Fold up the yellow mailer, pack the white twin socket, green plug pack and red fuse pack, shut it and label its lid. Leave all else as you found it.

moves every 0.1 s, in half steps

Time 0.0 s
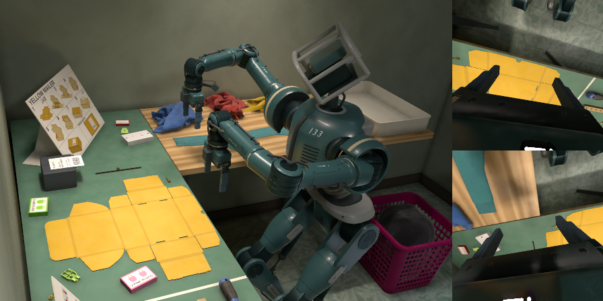C529 R485705674501600500543499410110e534652730 L510714586500600500543500410110e554670525

hold
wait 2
R501502503498502499500
R499502506496504498500
R498504508494506499500e507510508
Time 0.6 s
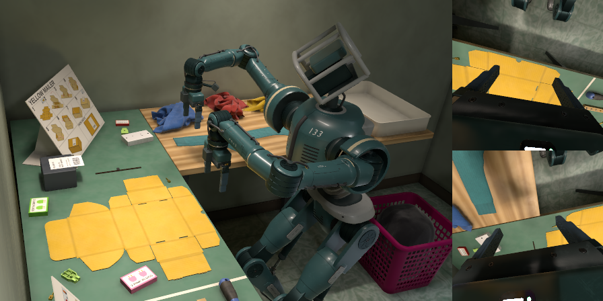C529 R485705674501600498542498409110e535654731 L510714586500600501543500410110e554670525

R498506508494506499500e509510509
R501506507492506498500e508518510
R499508506490508498500
R499510506490508498500e508524512
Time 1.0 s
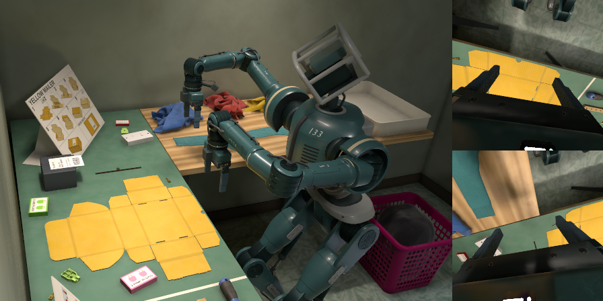C529 R485707676502600492537492408110e537658733 L510714586500600501543500410110e554670525

R499512506488508497500e508528512
R499514502486508496500
R499516497486506496500
R499518493485504493500e498534505
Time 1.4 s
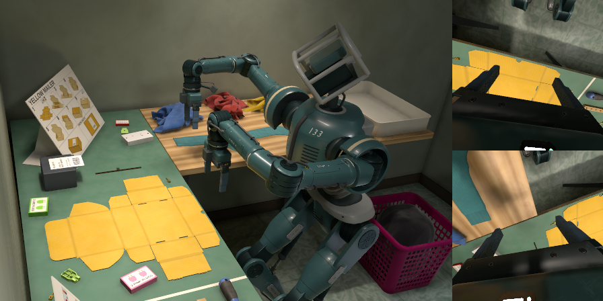C529 R485710676505598482532481407110e538664736 L510714586500600501543500410110e554670525

R498518486485504493500e495544506
R498518479483504494500e490546502
R497518472483502494500e487542499
R496516465485498493500e481542493
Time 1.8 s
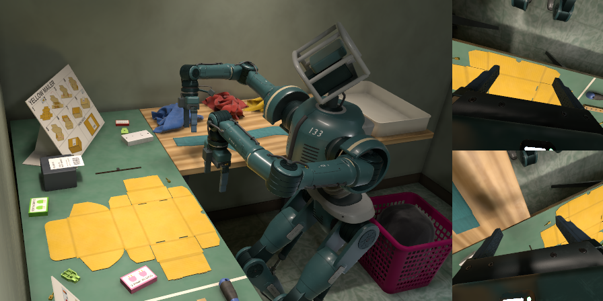C529 R484714672509595470528468409110e536674736 L510714586500600500543500410110e554670525

R497516459485496493500
R497512454485494493500e474536486 Le502500501
R497510448487492494500e467532481 Le502500501
R496504441489492495500e462526476
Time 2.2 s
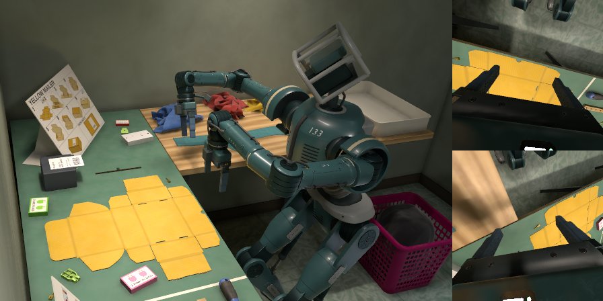C529 R484717662515591461531458415110e530682733 L510714586500600500543500410110e554670525

R497502439491490496500e460516473
R500500438495486498500e456508467
R501494436496486498500e455502464
R502492437498488499500e458498463
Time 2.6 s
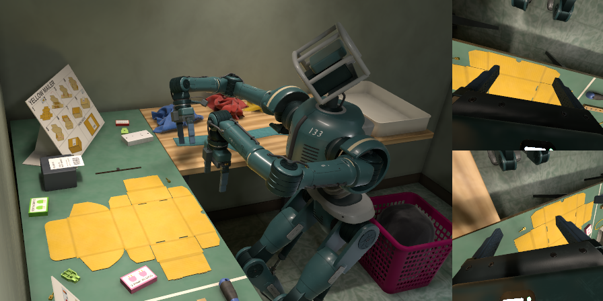C529 R483717649521588458536453419110e520684726 L510714586500600500543500410110e554670525

R503488440502486501500e457486460
R503486444505486502500e460478462
R503484451507488503500e463474461
R502484457509488504500e467466461 Le500500500
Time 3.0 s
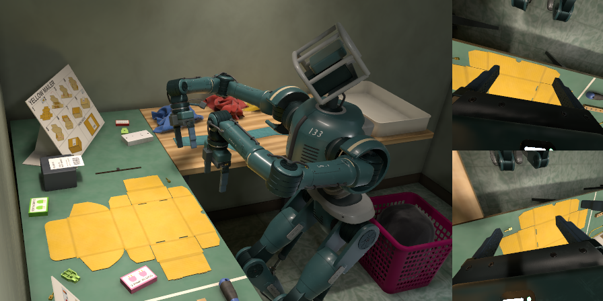C529 R484713635524590464546457422110e512680717 L510714586500600500543500410110e554670525

R500482462512490508500e472456461
R500480467514492508500e478452466
R498480475514492508500e484452468
R496478480516494509500e486450467
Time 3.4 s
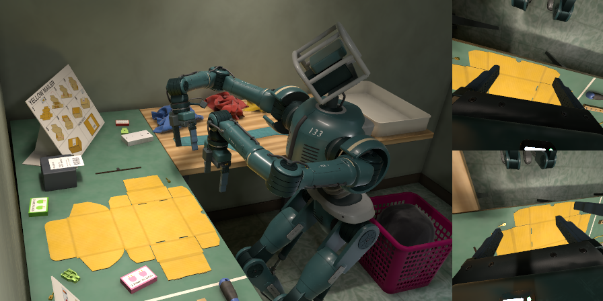C529 R484709628521594475554467422110e506670708 L510714586500600500543500410110e554670525

R493478486515496511500e492448470
R491478491515498511500e496450474
R491478496515500511500e501452478
R489478499513502510500e505452480
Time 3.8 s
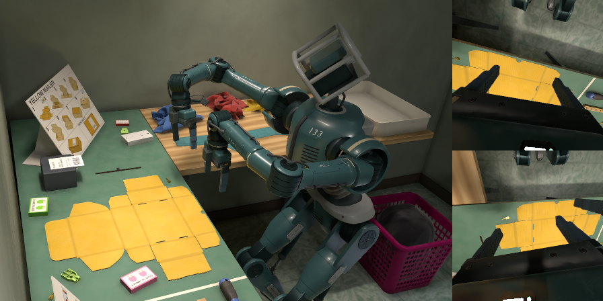C529 R482705626513598487557481420110e505659702 L510714586500600500543500410110e554670525

R488480501512502512500e507456484
R489480504510502511500e507462485
R491480505511502509500e508466488
R490482507509502509500e509468489
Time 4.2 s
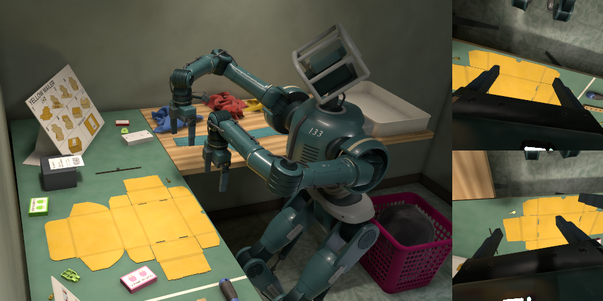C529 R480700627505600495557493418110e507650699 L510714586500600500543500410110e554670525

R491486505507502508500e509474491
R493488506505502504500e507480494
R496492505505502504500e504486495
R497496503e503492497
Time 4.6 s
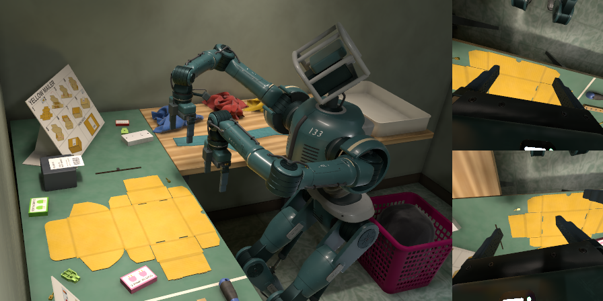C529 R478697628500600500556499417110e508645697 L510714586500600500543500410110e554670525

hold
hold
hold
B506499495
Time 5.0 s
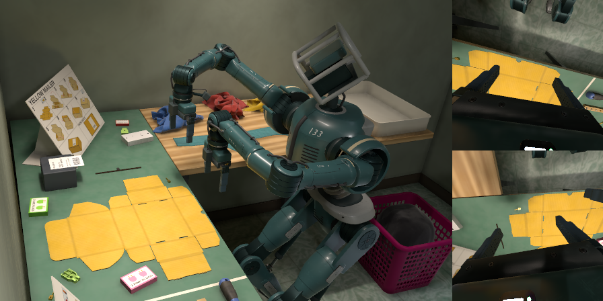C529 R478697628500600500556500417110e509645697 L510714586500600500543500410110e554670525

B519497484
B534494471
B545492462
R497502501 B550491458
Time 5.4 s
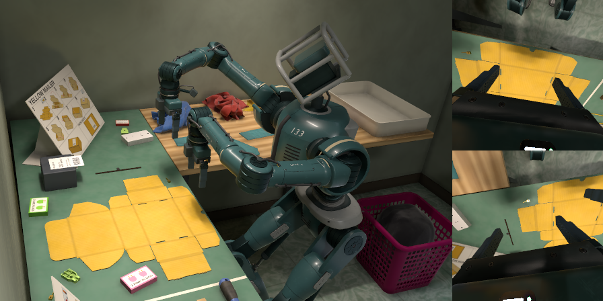C529 R464697636500600500548500412110e502645701 L492714591500600500534500406110e534670526

B547492460
B537493468
B522496481
hold
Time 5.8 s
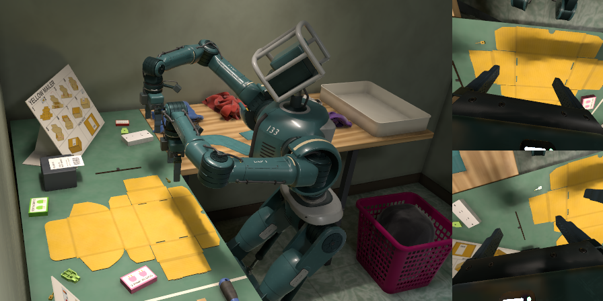C529 R451698645500600500540500408110e494645707 L475715597501600500526500403110e509670530

hold
hold
hold
hold
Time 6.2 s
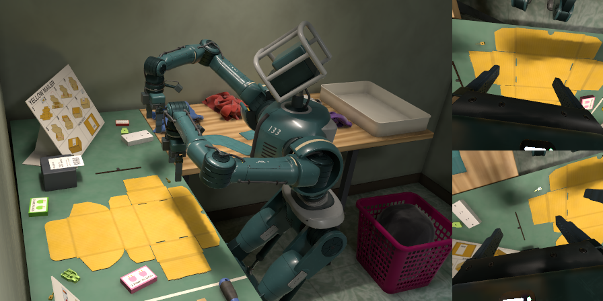C529 R452697644500600500540500408110e494645707 L477714597500600500526500404110e510670530

hold
R516530483500500500480 L519518473500498500480
R533562467 L538540447500494500500
R542578456 L548550434500494500500
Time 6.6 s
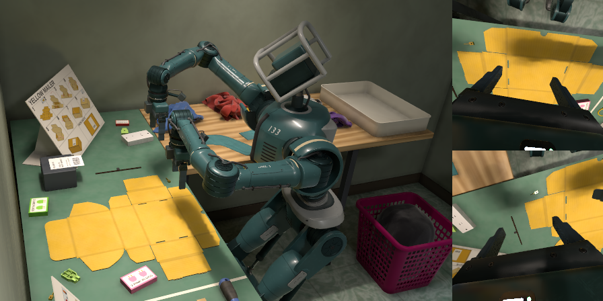C529 R457706640500600500540500408093e493647707 L482720589500600501529501404095e512673523

R546582453e482510481 L554552430500494500500
R548582454e479508473 L554554430500492500500
R548584454e475514469 L554554426498492499500
R548584454e471516463 L553554427498494499500
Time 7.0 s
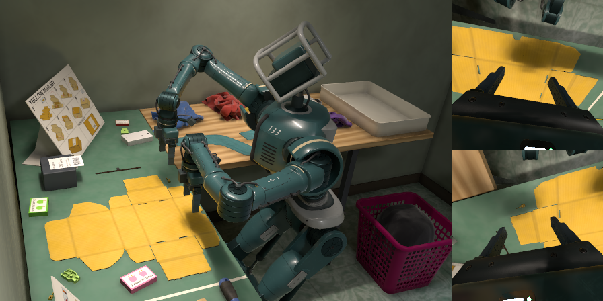C529 R468725630500600500540500408090e488649701 L494732573499600500534500406090e522679506

R548584454e469518453 L553554427501494498500
R545580455 L551552431501494498500
R542578457 L549550432498494499500
R533562467 L539538448498494499500
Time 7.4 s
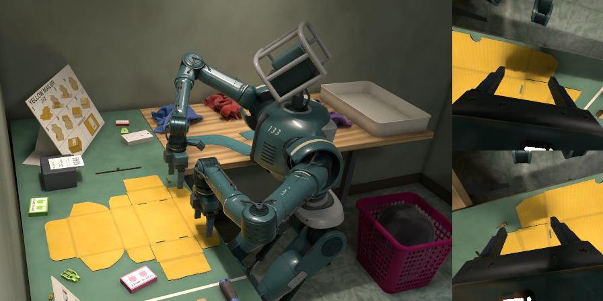C529 R477742620500600500540500408090e481654689 L505743559500600500539500408090e537685493

R527546475 L531528461
R515524487 L515514481500498500500
L503506493
hold
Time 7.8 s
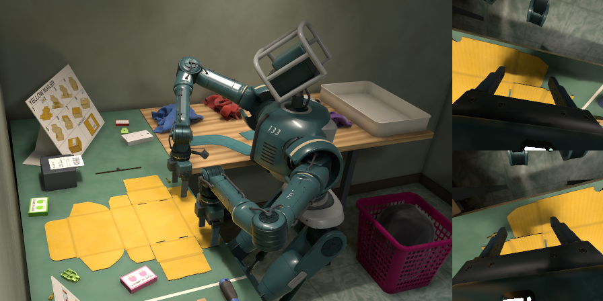C529 R480747618500600500540500408090e479657685 L507746555500600500540500408090e544687489

hold
R500516500 L501516498
R499532502498500499500e495512491 L500532496502500501500
R499534502 L499534497e505510498
